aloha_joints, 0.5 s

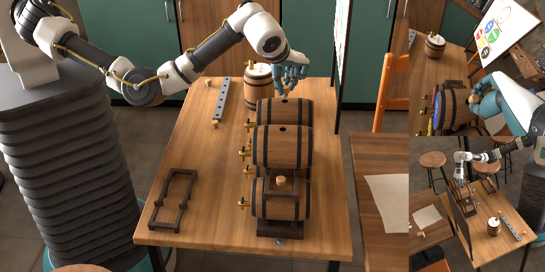R joints 47 50 71 61 -91 -31, 530 -543 302, 1 1 -100, 94 35 1, 16, tips 15 29 124, 24 60 125, 6 60 125, -10 43 56, -22 42 51. Torso joints 369. Base. Camera -51 -1364 918, 30 74 -60, 89 -44 -10
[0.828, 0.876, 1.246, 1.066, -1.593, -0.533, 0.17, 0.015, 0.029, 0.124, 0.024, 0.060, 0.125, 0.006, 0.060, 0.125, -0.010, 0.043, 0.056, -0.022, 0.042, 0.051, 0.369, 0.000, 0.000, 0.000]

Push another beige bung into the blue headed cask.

[0.809, 0.866, 1.245, 1.048, -1.587, -0.540, 0.02, 0.017, 0.044, 0.119, 0.022, 0.049, 0.121, 0.006, 0.054, 0.122, -0.010, 0.043, 0.056, -0.021, 0.042, 0.051, 0.369, 0.000, 0.000, 0.000]
